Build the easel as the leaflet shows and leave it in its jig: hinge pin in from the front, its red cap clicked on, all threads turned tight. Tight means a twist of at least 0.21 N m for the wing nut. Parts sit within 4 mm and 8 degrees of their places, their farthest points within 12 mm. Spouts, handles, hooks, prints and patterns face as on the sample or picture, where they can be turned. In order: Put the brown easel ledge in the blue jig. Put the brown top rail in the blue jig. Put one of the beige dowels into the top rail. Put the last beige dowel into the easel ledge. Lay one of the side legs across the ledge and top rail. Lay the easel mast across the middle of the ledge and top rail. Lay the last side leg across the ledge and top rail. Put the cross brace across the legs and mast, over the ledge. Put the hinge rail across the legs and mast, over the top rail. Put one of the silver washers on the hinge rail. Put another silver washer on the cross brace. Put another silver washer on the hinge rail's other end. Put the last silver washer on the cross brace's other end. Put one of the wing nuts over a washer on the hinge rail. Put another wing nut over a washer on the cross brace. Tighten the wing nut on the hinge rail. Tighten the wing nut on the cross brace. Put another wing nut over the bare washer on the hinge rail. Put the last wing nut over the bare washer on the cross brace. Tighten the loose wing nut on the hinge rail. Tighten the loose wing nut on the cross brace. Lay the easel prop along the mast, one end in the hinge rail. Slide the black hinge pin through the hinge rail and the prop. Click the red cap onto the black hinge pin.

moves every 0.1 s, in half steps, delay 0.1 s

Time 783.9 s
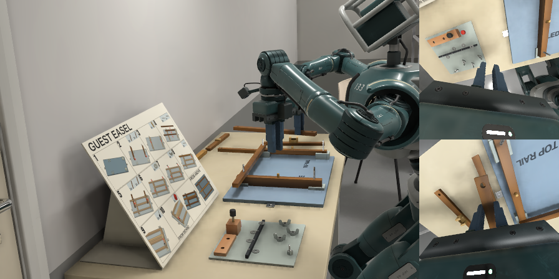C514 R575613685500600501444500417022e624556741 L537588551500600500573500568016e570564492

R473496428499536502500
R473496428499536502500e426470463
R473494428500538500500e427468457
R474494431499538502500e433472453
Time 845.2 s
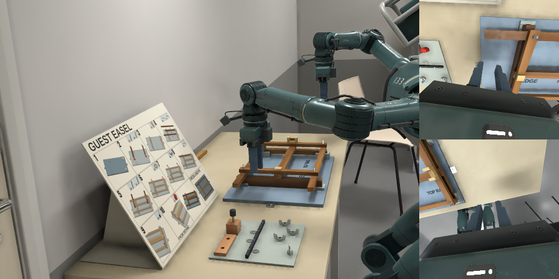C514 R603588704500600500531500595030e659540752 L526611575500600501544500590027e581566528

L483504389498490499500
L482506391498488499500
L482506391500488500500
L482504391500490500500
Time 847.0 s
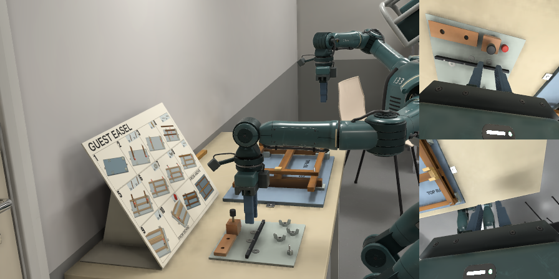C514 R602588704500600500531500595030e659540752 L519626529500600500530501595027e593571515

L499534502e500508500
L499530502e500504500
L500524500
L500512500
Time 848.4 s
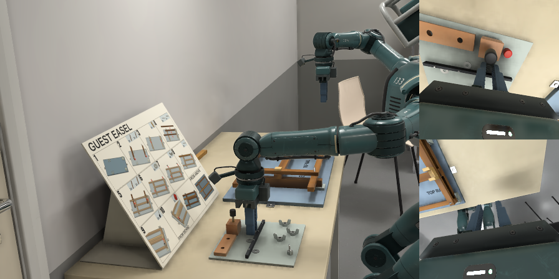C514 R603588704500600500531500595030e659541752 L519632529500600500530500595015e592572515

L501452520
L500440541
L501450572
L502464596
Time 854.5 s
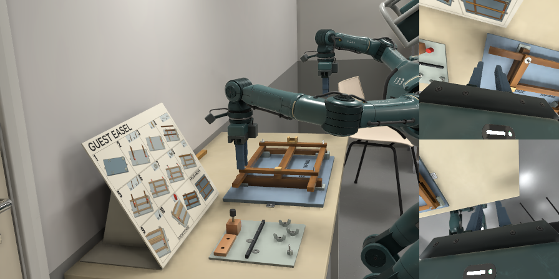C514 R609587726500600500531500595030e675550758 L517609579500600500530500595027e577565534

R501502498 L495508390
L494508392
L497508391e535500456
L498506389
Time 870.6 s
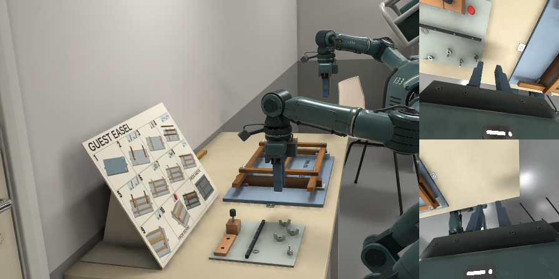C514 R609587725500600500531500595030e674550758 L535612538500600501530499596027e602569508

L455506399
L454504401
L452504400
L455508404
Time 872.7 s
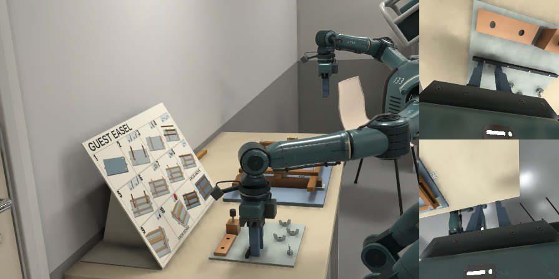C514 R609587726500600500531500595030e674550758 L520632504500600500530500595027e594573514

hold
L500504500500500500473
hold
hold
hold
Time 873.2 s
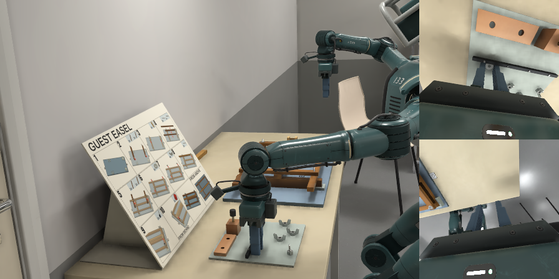C514 R609588726500600500531500595030e674550758 L520632504500600500530500595016e594573513

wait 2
L501490498
L502476501
L511454515
L521442534
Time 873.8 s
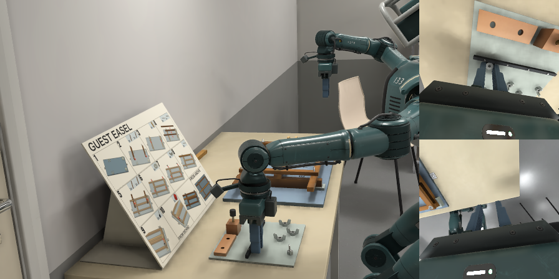C514 R609587725500600500531500595030e674550758 L521627505500600500530500595016e596571512

L536450560
L548468582
L555478592
L555478594
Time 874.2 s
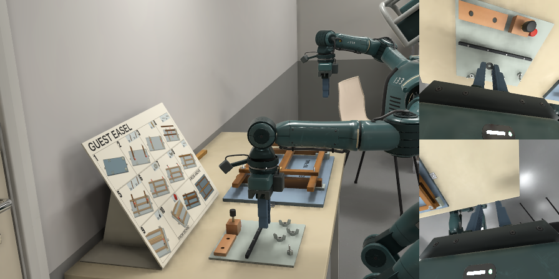C514 R609587725500600500531500595030e674550758 L530619521499600499530501595016e604570507

L556478594
L556480594
L555480592
L555480594501500498500
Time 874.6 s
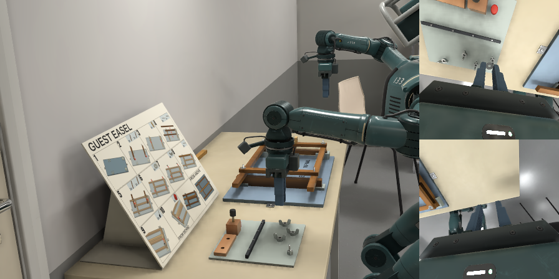C514 R609587725500600500531500595030e674550758 L542615541499600499530501595016e607570505

L555478594
L556478594
L555478594e476488516
L555480594e468486521
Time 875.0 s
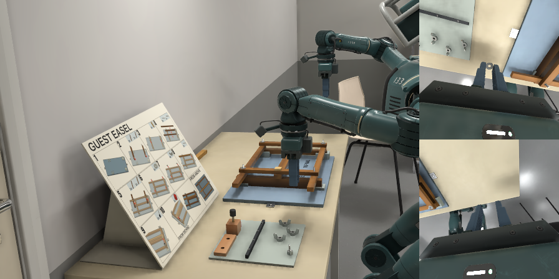C514 R609587725500600500531500595030e674550758 L552610559499600499530501595016e603569507

L553480593e461484527
L555480594
L555478594
L554484589
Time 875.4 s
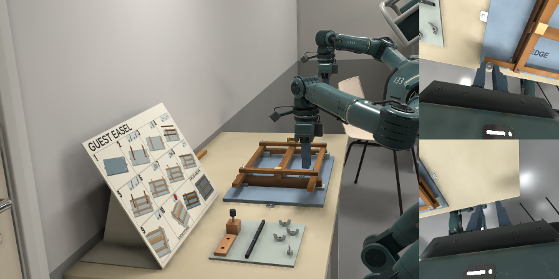C514 R609587725500600500531500595030e674550758 L564606579499600500530501595016e594565514

L545506575
L530530553
L517536528
L505528509
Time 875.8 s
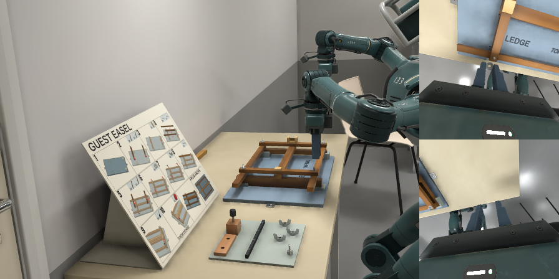C514 R609587725500600500531500595030e674550758 L572609593500600500530500596016e586565521

L500516500
L498510499
L500506500
hold
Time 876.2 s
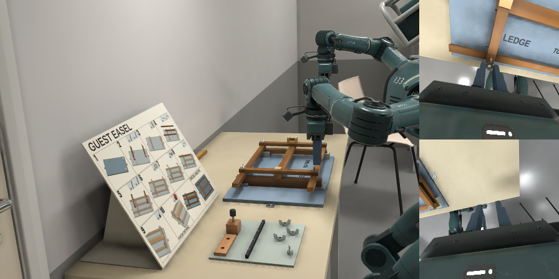C514 R609587725500600500531500595030e674550758 L572612594500600500530500595016e586566521

hold
hold
hold
L492504503
L487510505
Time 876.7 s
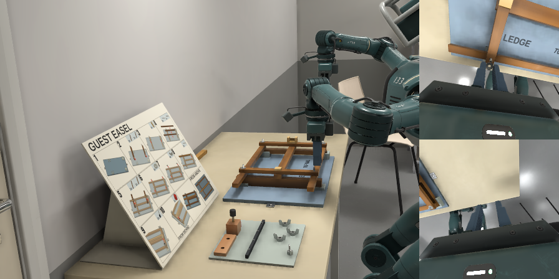C514 R609587725500600500531500595030e674550758 L571613594500600500530500596016e586566521

L491512505
L498510504e499494502
L502508501500498500500e501498498
L503506499e502502496
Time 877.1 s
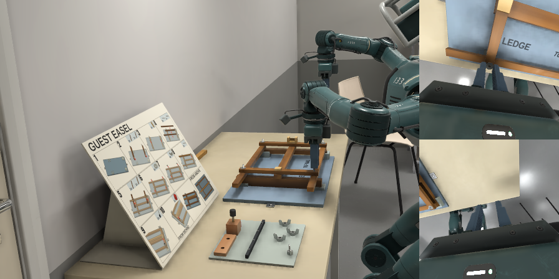C514 R609587725500600500531500595030e674550758 L571615594500600500529500596016e586566522

L500508500e501502498
L498508499
hold
L500500500
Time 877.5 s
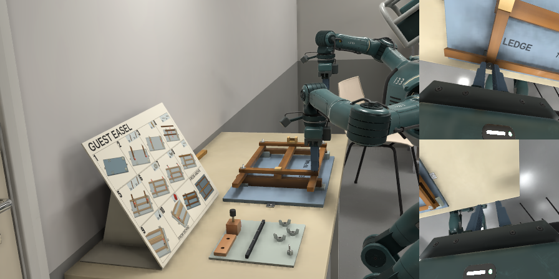C514 R609587725500600500531500595030e674550758 L571616594500600500529500596016e586567522

hold
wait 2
L500504500
L500506500
L500508500
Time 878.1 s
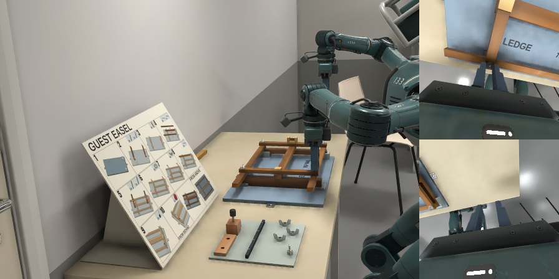C514 R609587725500600500531500595030e674550758 L571616594500600500529500596016e586567522

L500506500
L500504500
hold
hold
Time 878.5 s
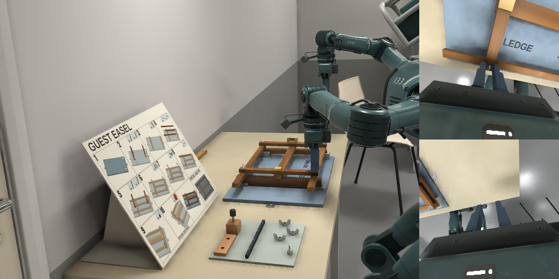C514 R609587725500600500531500595030e674550758 L571618595500600500529500596016e586567522

hold
L500500500500500500510
L500500500500500500508
hold
hold
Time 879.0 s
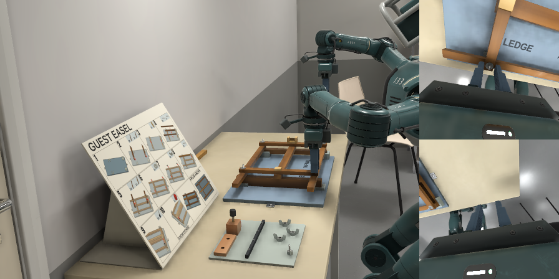C514 R609587725500600500531500595030e674550758 L571618594500600500529500596024e586567522

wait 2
L500488500
L499472497500502500500
L493452486500508500500
L483444472500516500518
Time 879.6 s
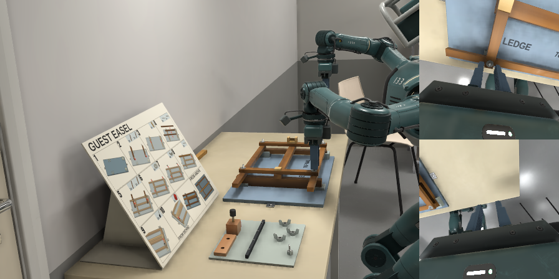C514 R609588726500600500531500595030e674550758 L570612593500600500531500595024e586566521

L469464444500534500500
L458492418500550500500
L451508404501556498500
L449508403500558500500
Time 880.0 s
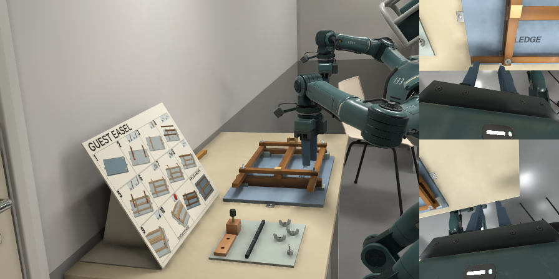C514 R609587725500600500531500595030e674550758 L560608575501600501564499577042e596567513

L448508405500558500500
L450508406499558502500
L451508404499558502500
L449508403499560502500
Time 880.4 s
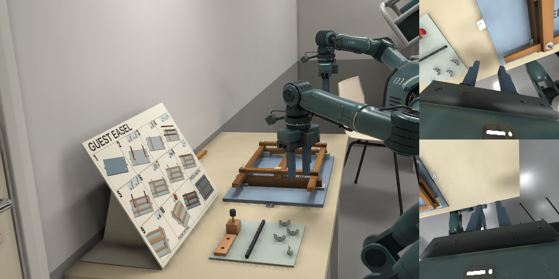C514 R609587725500600500531500595030e674550758 L551610557500600500587500549042e604569507

L449508403500560500500
L451512409500556500500
L463534431499544502500
L475554455499530502500
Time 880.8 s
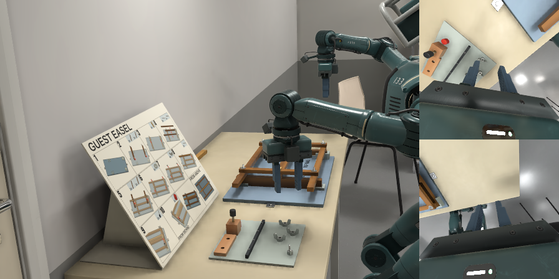C514 R609587725500600500531500595030e674550758 L541615537500600501600500510042e607570505

L487552479
L496538494498504499500
L500518500
hold
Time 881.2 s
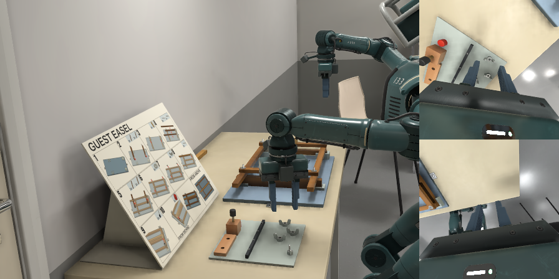C514 R609587725500600500531500595030e674550758 L540622535500600500600500506042e608571505

hold
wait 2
L501508503
L500518504499498502500
L501530503
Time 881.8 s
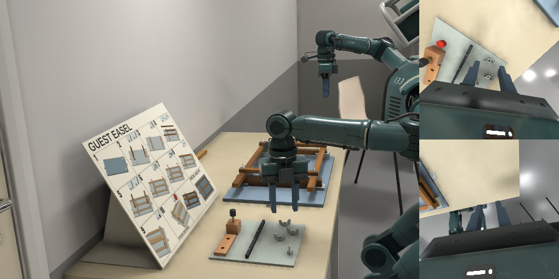C514 R609587725500600500531500595030e674550758 L540624536500600499600501507042e608572505

L500534500
L500530500
L500522500
L500512500
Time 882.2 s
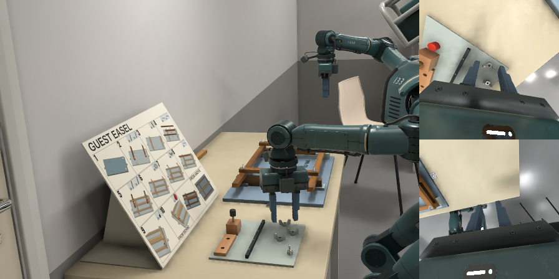C514 R609587725500600500531500595030e674550758 L540630536500600499600500507042e608572505

L500504500
hold
L500500500500500500460
L500500500500500500460
L500500500500500500463
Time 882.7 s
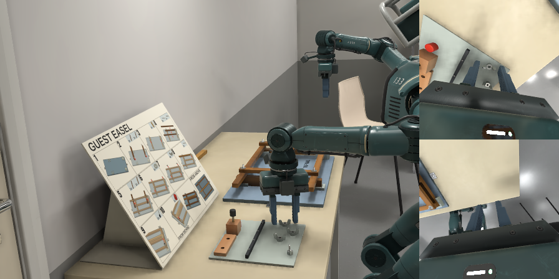C514 R609587725500600500531500595030e674550758 L540630536500600499600501507030e608572505

hold
hold
hold
L500486500
L500470500
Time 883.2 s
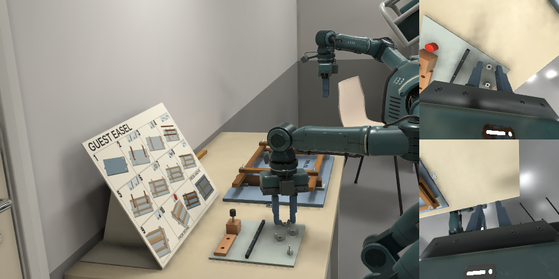C514 R609587725500600500531500595030e674550758 L540629536500600499600500507029e608572505

L499446502
Re500500500 L501428507e497484503
L501426530
L499436560
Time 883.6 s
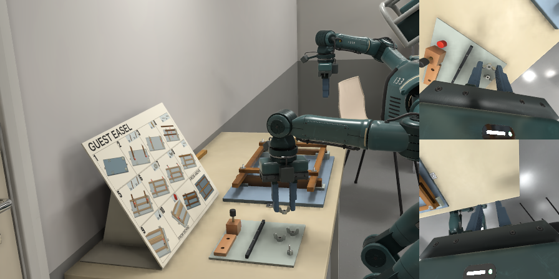C514 R609587725500600500531500595030e674550758 L540618537499600500600501507029e607570505

L501462587500502500500
L501482602
L502492607500502500500
L500492610500504500500
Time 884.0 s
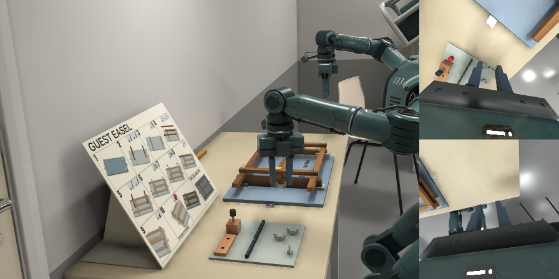C514 R609587725500600500531500595030e674550758 L540610556499600499600501506029e597568512

L502492611
L503492609e442488556
L501492608503502499500e445482562
L501492608
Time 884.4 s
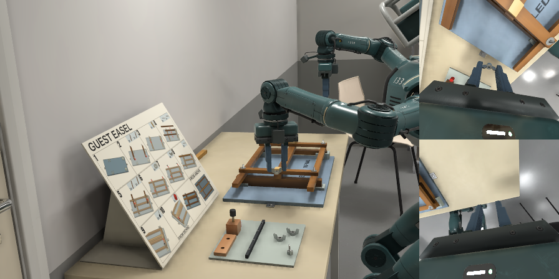C514 R609587725500600500531500595030e674550758 L540608580499600499600501504029e584566524

L501492608500502500500
L501492608500504500500
L501492608
L503490609
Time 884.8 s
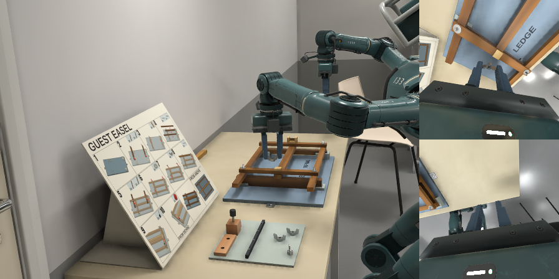C514 R609587725500600500531500595030e674550758 L540606606500600500600500502029e573564541

L501490608502502501500
L501490608502504501500
L501492608
L501492608500502500500
